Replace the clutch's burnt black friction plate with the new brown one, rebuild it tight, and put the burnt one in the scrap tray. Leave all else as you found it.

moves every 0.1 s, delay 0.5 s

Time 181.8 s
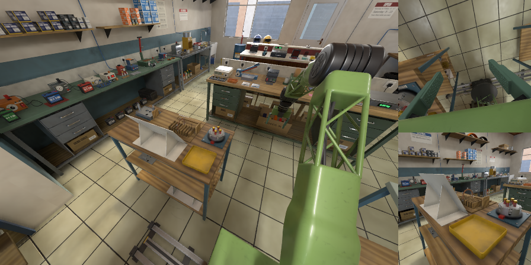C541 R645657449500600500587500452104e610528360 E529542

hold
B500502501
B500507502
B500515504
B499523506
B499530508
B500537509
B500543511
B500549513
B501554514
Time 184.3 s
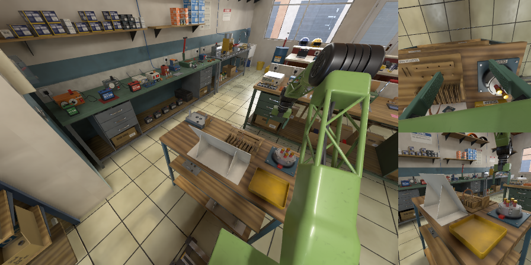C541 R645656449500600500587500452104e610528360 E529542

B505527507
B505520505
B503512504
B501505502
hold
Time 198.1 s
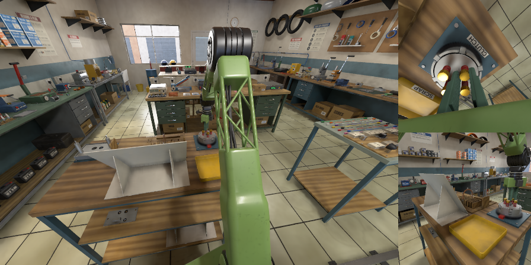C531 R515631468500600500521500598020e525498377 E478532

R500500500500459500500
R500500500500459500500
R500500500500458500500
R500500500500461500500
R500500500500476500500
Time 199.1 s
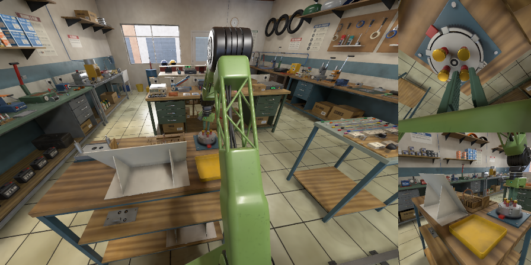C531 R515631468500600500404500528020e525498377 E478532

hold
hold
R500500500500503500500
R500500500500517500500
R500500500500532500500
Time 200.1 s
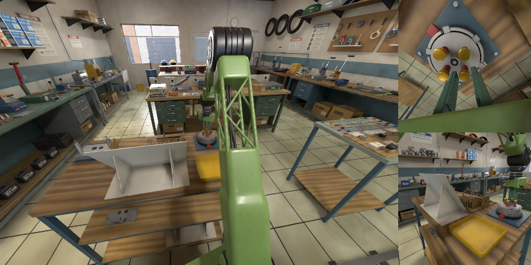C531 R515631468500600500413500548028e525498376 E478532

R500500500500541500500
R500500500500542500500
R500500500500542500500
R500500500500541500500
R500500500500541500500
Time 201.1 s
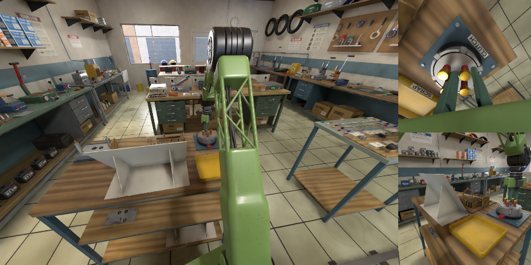C531 R515631468500600500547500588028e525498376 E478532

R500500500500541500500
R500500500500541500500
R500500500500541500500
R500500500500541500500
R500500500500541500500
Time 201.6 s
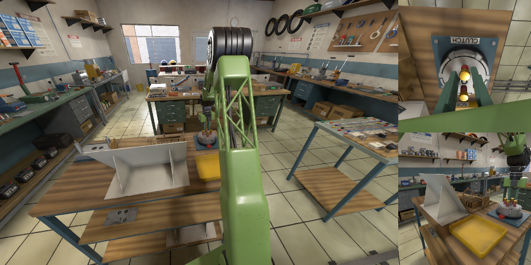C531 R515631468500600500596500530028e525498377 E478532

R500500500500541500500
R500500500500541500500
R500500500500541500500
R500500500500541500500
R500500500501541500500
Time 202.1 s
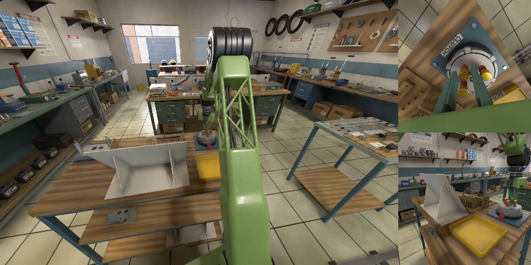C531 R515631468500600500589500454028e525498377 E478532

R500500500501541500500
R500499500500541500500
R500500500500542500500
R500500500500542500500
R500500500500541501500
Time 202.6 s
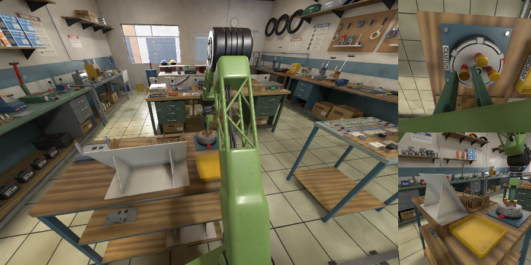C532 R515631468500600500531500405028e525498376 E478532

R500500500500541500500
R500500500500541500500
R499500500500541500500
R500500500500541500500
R500500500500540500500
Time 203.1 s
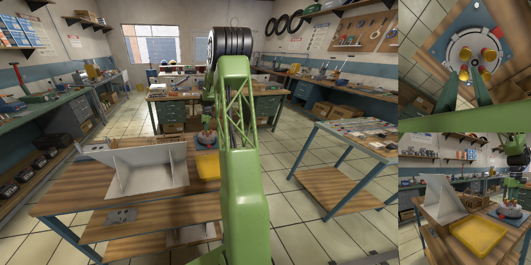C532 R515631468500600500455500410028e525498376 E478532

R501500500500530502500
R501500500500514502500
hold
hold
hold
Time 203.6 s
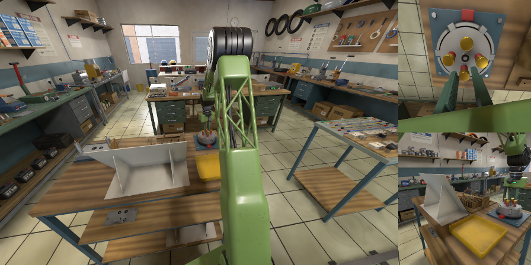C531 R515631468500600500406500467028e525498376 E478532

hold
R500500500500500500472
hold
hold
hold
R500500500500498499500
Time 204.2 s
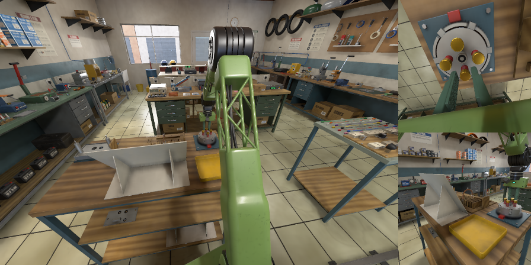C531 R515631468498600500402498479028e526498376 E478532

R499500500500484498500
R499499500500468499500
R500499500500461500500
R501500500500460500500
R500500500500459499500
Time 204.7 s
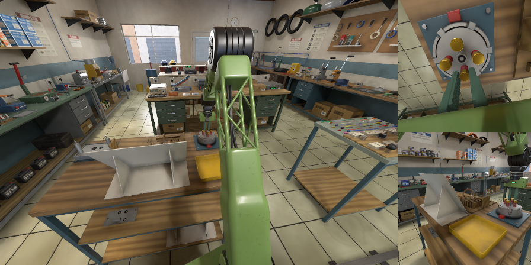C531 R515631468499600500403499478020e525498376 E478532

R500500500500458499500
R500500500500459500500
R500500500500459500500
R500500500500459500500
R500500500500459500500
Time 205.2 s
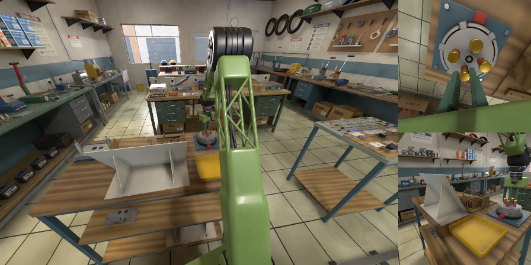C532 R515631468500600500439500421020e525498377 E478532

R500500500500459500500
R500500500500459500500
R500500500500459500500
R500500500500459500500
R500500499500458500500
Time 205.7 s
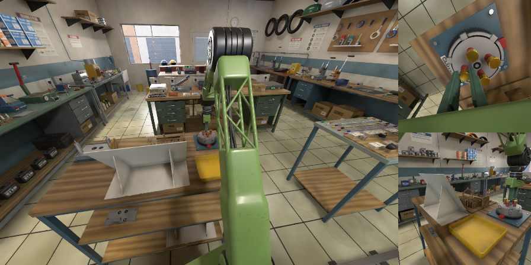C532 R515631468500600500512500401020e525498377 E478532

R500500499500458500500
R500500499500459500500
R500500500500459500500
R500500500500459500500
R500500499500459500500
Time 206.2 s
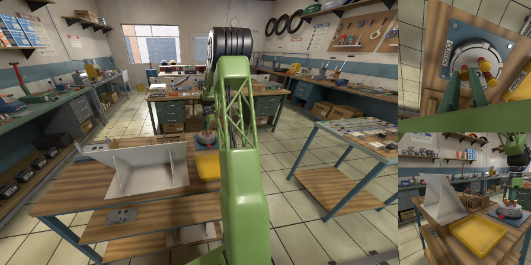C532 R515631468500600500578500438020e525498377 E478532

R500500499500459500500
R500500499499459500500
R500500499499459500500
R500500499500459500500
R501500499500459500500
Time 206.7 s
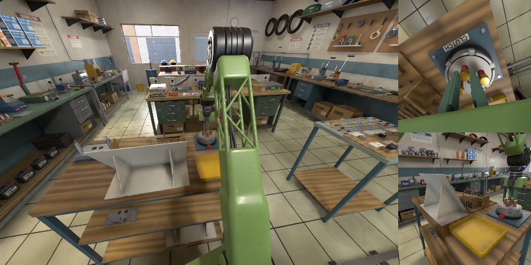C532 R515631468500600500599500511020e525498376 E478532

R501500499499459500500
R501500500499459500500
R500500500500459500500
R500500499500458500500
R500500499500458500500
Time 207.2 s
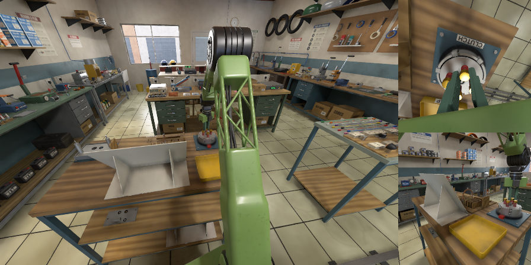C531 R515631468500600501564499577020e525498376 E478532

R501500500500459500500
R501500500500459500500
R501500500500459499500
R500499500500459499500
R500499500500459500500
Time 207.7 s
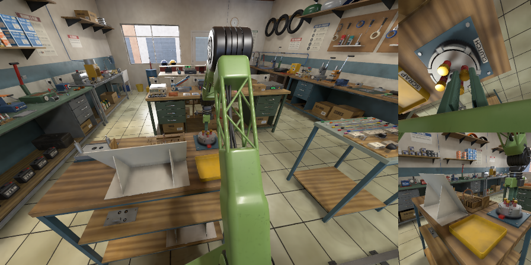C531 R515631468500600501491499600020e525498376 E478532

R500499500499459500500
R500499500500459500500
R500499500500468500500
R500500500500484500500
hold
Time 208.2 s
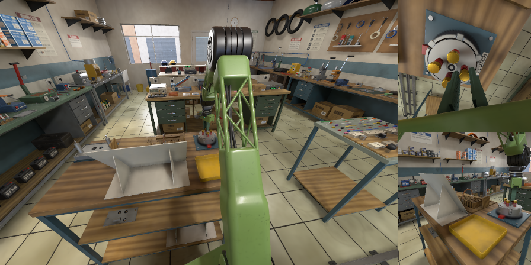C532 R515631468500600501424499565020e525498376 E478532

hold
R500500500500500500510
R500500500500500500508
hold
hold
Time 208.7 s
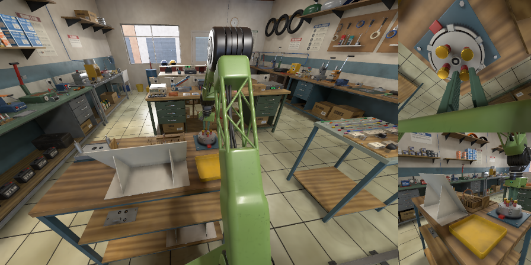C531 R515631468500600500403500525020e525498376 E478532

R500500500500503500500
R500500500500518500500
R500500500500533500500
R500500500500540500500
R500500500500541500500
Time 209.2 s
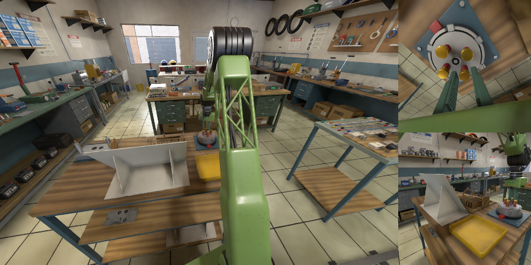C531 R515631468500600500403500525028e525498376 E478532

R500500500500541500500
R500500500500541500500
R500500500500541500500
R500499500500541500500
R500499500500541500500
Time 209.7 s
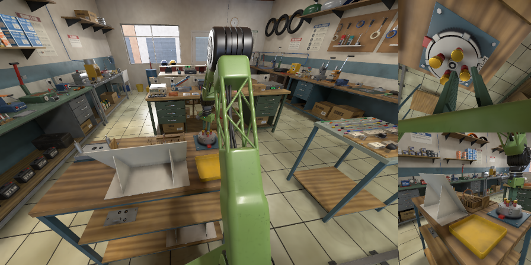C531 R515631468500600500432500573028e525498376 E478532

R500500500500541500500
R500501500500541500500
R500500500500541500500
R500500500500541500500
R500500500500541500500
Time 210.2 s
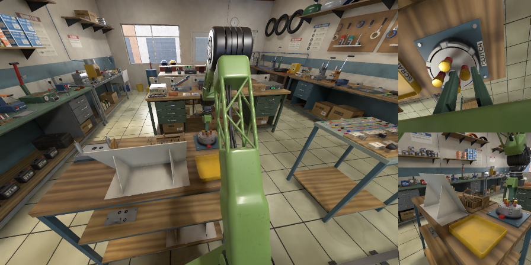C531 R515631468500600500502500600028e525498376 E478532

R500500500500542500500
R500500500500542501500
R500500500500541501500
R500500500500541500500
R500500500500541500500
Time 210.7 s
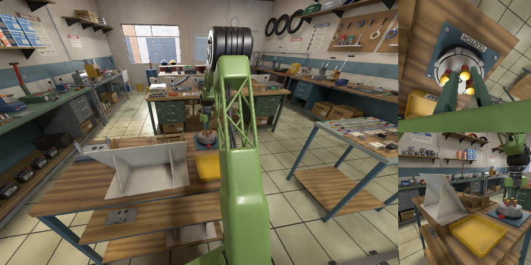C532 R515631468500600500572499570028e525498376 E478532

R500500500500541500500
R500500500500541500500
R500500500500541500500
R500500500500541500500
R500500500500541500500
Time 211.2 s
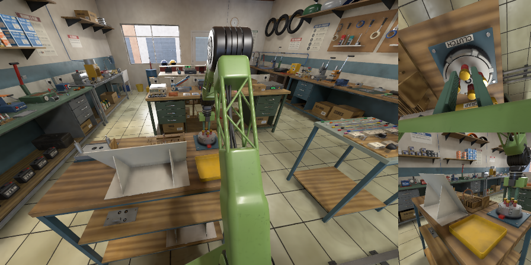C531 R515631468500600500600500499028e525498376 E478532

R500500500500541500500
R500500500500541500500
R500500500500541500500
R500500500500541500500
R500500500500541500500
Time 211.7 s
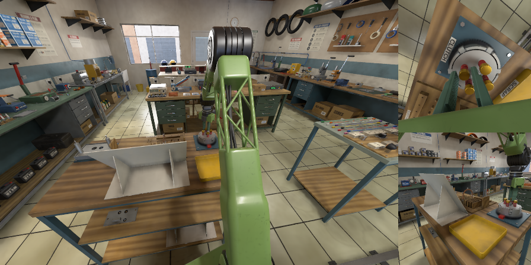C531 R515631468500600500571500429028e525498376 E478532

R500500500500541500500
R500500500500541500500
R500500500500541500500
R500500500500541500500
R500500500501541500500
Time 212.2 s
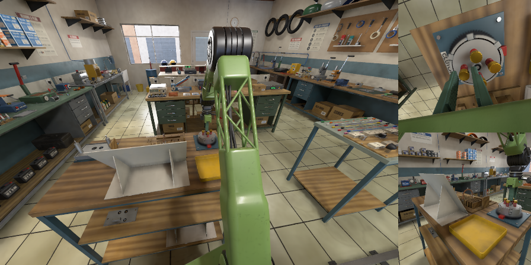C531 R515631468500600500501500400028e525498376 E478532

R500500500501541500500
R500500500500541500500
R501500500499541501500
R501500500500531502500
R501500500500514502500
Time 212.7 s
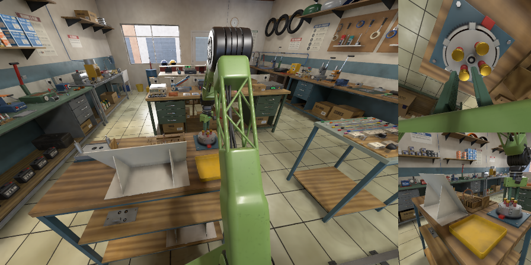C532 R515631468500600500431500428028e525498376 E478532

hold
hold
hold
hold
R500500500500500500472
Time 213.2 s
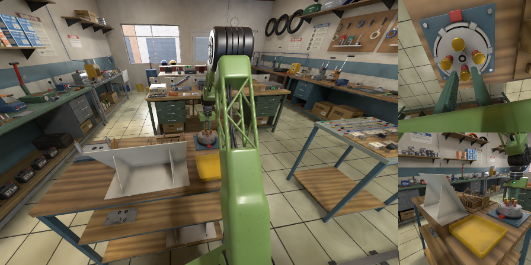C531 R515631468498600500402498479028e526498376 E478532

hold
hold
hold
R500499500500498499500
R499499500500484498500
R499499500501468498500
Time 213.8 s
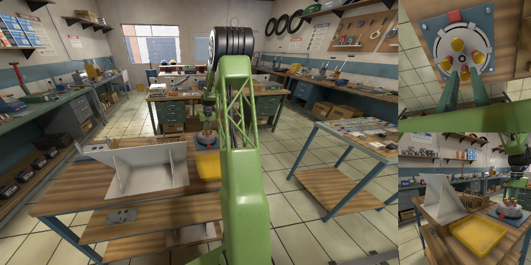C531 R515631468498600500402498479020e526498376 E478532

R500499500501461499500
R500499500500459500500
R500499501500459500500
R500499500500459500500
R500499500500459500500
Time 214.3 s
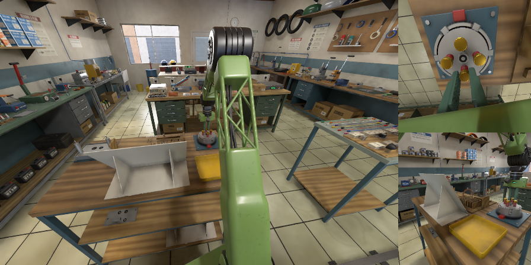C532 R515631468500600500410500456020e525498376 E478532

R500499500500459500500
R500499500500459500500
R500499500500459500500
R500499500500459500500
R500500500500459500500
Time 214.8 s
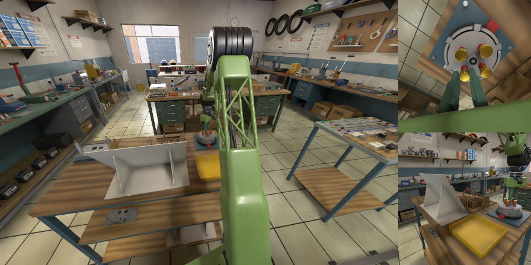C532 R515631468500600500466500406020e525498376 E478532

R500500500500459500500
R499499500500459500500
R499499499500458500500
R500499499500458500500
R500500499499459500500
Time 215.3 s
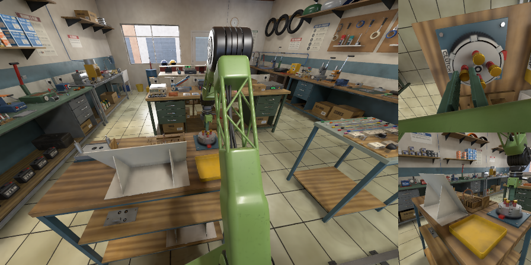C532 R515631468500600500542500409020e525498376 E478532

R500500499499459500500
R500500499499459500500
R500500499500459500500
R500500499500459500500
R500500499499459500500
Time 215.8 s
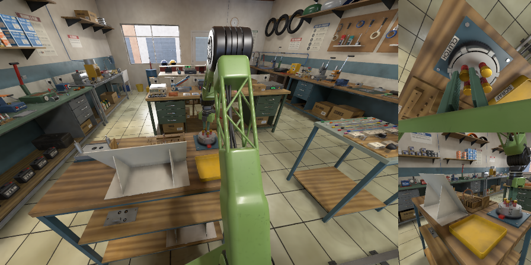C531 R515631468500600500594500465020e525498376 E478532

R501500499499459500500
R501500499499459500500
R501499499500459500500
R500500499500459500500
R500500499500459500500
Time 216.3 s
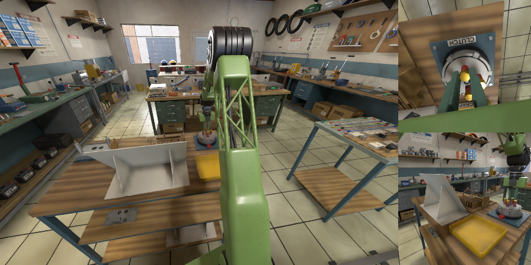C532 R515631468500600500591500540020e525498376 E478532

R500500500499458500500
R500500500499458500500
R501499500500459500500
R501499500500459500500
R500499500500459500500
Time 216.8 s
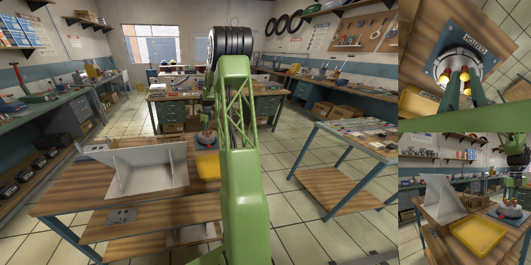C532 R515631468500600501537499593020e525498376 E478532

R500499500500459499500
R500499500500459500500
R500499500500459500500
R500499500500459500500
R500499500500459500500
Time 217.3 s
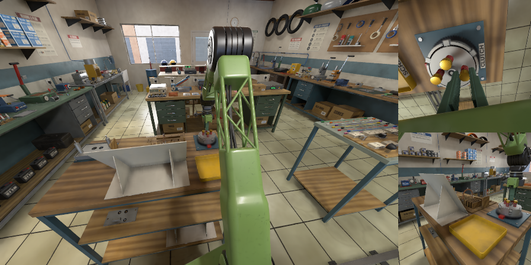C532 R515631468500600500461500592020e525498376 E478532

R500499500500468500500
R500499500500484500500
hold
hold
R500499500500500500510
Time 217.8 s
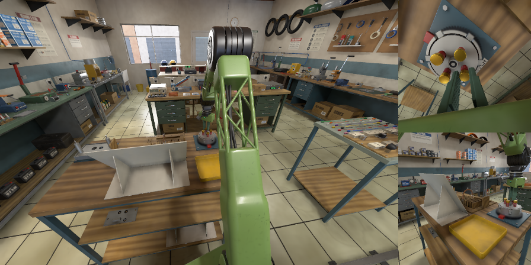C532 R515631468500600500408500538020e525498376 E478532

R500499500500500500508
hold
hold
R500500500500503500500
R500500500500518500500
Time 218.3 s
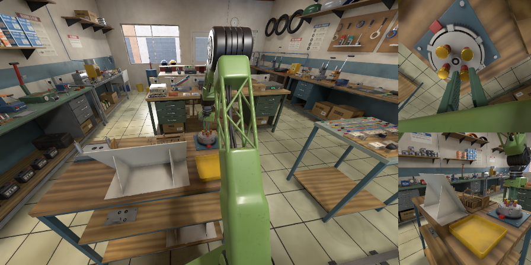C532 R515631468500600501403500525021e525498376 E478532

R500500500500533500500
R500500500500540500500
R500500500500541500500
R500500500499541500500
R500500500499541500500
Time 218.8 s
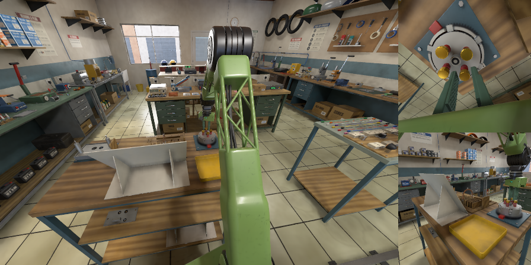C531 R515630468500600501407500536028e525498376 E478532

R500501500500541500500
R500500500500541500500
R500500500500541500500
R500500500500541500500
R500500500500541500500
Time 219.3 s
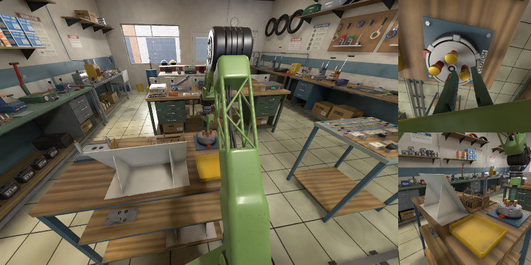C532 R515631468500600500457500590028e525498376 E478532

R500500500500541500500
R500500500500541500500
R500500500500541500500
R500500500500541500500
R500500500500542500500
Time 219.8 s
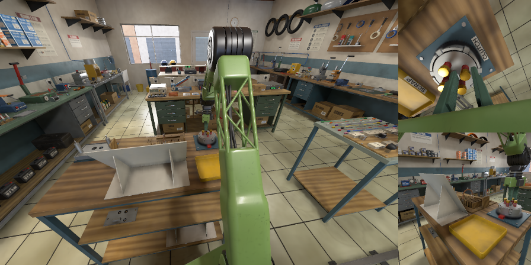C531 R515631468500600500533500594028e525498376 E478532

R500500500500542500500
R500500500500541500500
R500500500500541500500
R500500500500541500500
R500500500500541500500
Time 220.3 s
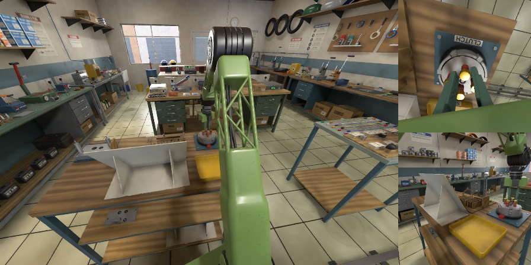C531 R515631468500600500590500544028e525498376 E478532

R500500500500541500500
R500500500500541500500
R500500500500541500500
R500500500500541500500
R500500500500541500500
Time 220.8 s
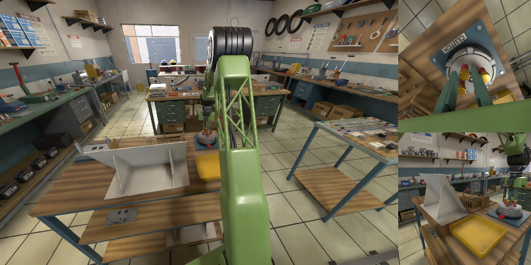C532 R515631468500600500595500468028e525498376 E478532

R500500500500541500500
R500500500500541500500
R500500500500541500500
R500500500500541500500
R500500500500541500500
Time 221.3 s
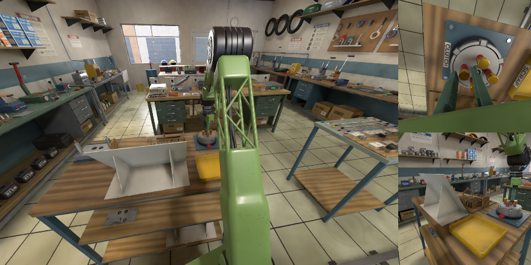C532 R515631468500600500546500411028e525498376 E478532

R500500500500541500500
R500500500500541500500
R500500500501541500500
R500500500500541500500
R500499500500541500500
